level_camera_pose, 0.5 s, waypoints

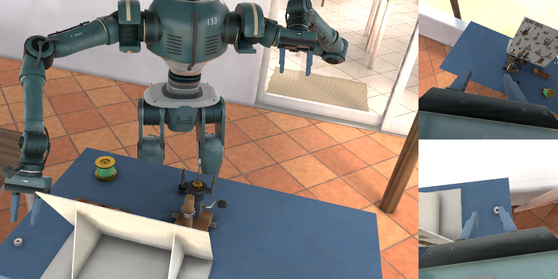R -433 886 867, -6 83 -55, -99 0 11, 44. L 306 535 1205, -4 70 -71, -100 1 7, 68. Base. Camera 970, 5 56 83, 100 -9 0
R392721467494583445401500511044 L576634551496570429400501507068 B500500500

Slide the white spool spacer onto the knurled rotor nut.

R386725463498582443400500504044
